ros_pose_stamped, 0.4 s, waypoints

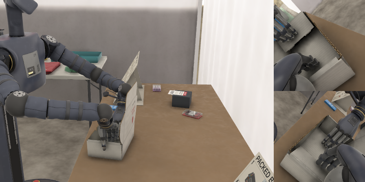R 567 -173 848, 0 1 -100, -20 98 1, 46, tips 15 16 125, 21 77 126, 4 77 126, -12 78 122, -28 80 110. L 547 36 799, 1 3 -100, -1 100 3, 96, tips 15 10 124, 21 -103 125, 4 -104 125, -12 -105 121, -28 -100 104. Base. Camera 1026 -1304 1516, -26 91 -33, 96 27 1
right_pose: {position: {x: 0.5672, y: -0.1730, z: 0.8477}, orientation: {x: 0.102, y: -0.995, z: -0.004, w: 0.002}}
right_gripper: {position: 0.0458}
right_thumb: {thumb_x: 0.0151, thumb_y: 0.0164, thumb_z: 0.1246}
right_index: {index_x: 0.0210, index_y: 0.0773, index_z: 0.1256}
right_middle: {middle_x: 0.0040, middle_y: 0.0770, middle_z: 0.1255}
right_ring: {ring_x: -0.0124, ring_y: 0.0781, ring_z: 0.1218}
right_little: {little_x: -0.0276, little_y: 0.0803, little_z: 0.1096}
left_pose: {position: {x: 0.5473, y: 0.0358, z: 0.7990}, orientation: {x: -0.004, y: 1.000, z: 0.016, w: 0.003}}
left_gripper: {position: 0.0960}
left_thumb: {thumb_x: 0.0153, thumb_y: 0.0098, thumb_z: 0.1238}
left_index: {index_x: 0.0211, index_y: -0.1034, index_z: 0.1247}
left_middle: {middle_x: 0.0041, middle_y: -0.1038, middle_z: 0.1253}
left_ring: {ring_x: -0.0125, ring_y: -0.1046, ring_z: 0.1212}
left_little: {little_x: -0.0276, little_y: -0.1002, little_z: 0.1045}
base: {forward: 0.0000, left: 0.0000, turn_left: 0.000}

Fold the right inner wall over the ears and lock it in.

right_pose: {position: {x: 0.5685, y: -0.1811, z: 0.8088}, orientation: {x: 0.102, y: -0.995, z: -0.003, w: 0.002}}
right_gripper: {position: 0.0461}
right_thumb: {thumb_x: 0.0148, thumb_y: 0.0170, thumb_z: 0.1243}
right_index: {index_x: 0.0210, index_y: 0.0776, index_z: 0.1252}
right_middle: {middle_x: 0.0040, middle_y: 0.0771, middle_z: 0.1258}
right_little: {little_x: -0.0275, little_y: 0.0801, little_z: 0.1096}
left_pose: {position: {x: 0.5472, y: 0.0381, z: 0.7925}, orientation: {x: -0.005, y: 1.000, z: 0.027, w: -0.001}}
left_thumb: {thumb_x: 0.0154, thumb_y: 0.0099, thumb_z: 0.1241}
left_index: {index_x: 0.0212, index_y: -0.1035, index_z: 0.1247}
left_middle: {middle_x: 0.0035, middle_y: -0.1014, middle_z: 0.1264}
left_ring: {ring_x: -0.0124, ring_y: -0.1048, ring_z: 0.1215}
left_little: {little_x: -0.0282, little_y: -0.1027, little_z: 0.1028}
